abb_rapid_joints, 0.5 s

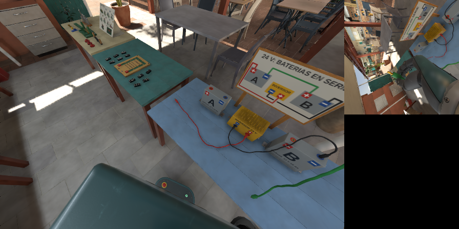R joints 91 104 -37 110 -45 69 -53, 354 -321 1549, 48 85 22, 63 -16 -76, 8, tips 15 34 124, 24 58 125, 7 57 125, -10 43 56, -22 42 51. Torso joints 812. Base. Head 22 57. Camera 116 20 1521, 51 21 -83, 38 -93 0
MoveAbsJ [91.2,103.7,-36.6,109.7,-45.0,69.0,-53.2], vmax, fine, tool0;
g_MoveTo 8.3;
Set_thumb [14.8,34.4,124.1];
Set_index [24.1,58.4,124.8];
Set_middle [7.3,57.0,125.3];
Set_ring [-10.2,43.1,55.9];
Set_little [-21.6,42.0,51.3];
Set_torso [812.4];
Set_base [0.0,0.0,0.0];
Set_head [22.1,56.5];

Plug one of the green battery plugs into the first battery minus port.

MoveAbsJ [90.8,103.2,-33.5,95.3,-45.5,85.6,-53.6], vmax, fine, tool0;
g_MoveTo 0.0;
Set_thumb [17.8,56.4,115.1];
Set_index [22.1,48.4,120.8];
Set_middle [5.7,45.0,119.3];
Set_ring [-10.3,43.5,55.6];
Set_little [-21.2,42.0,51.3];
Set_base [0.1,0.0,0.0];
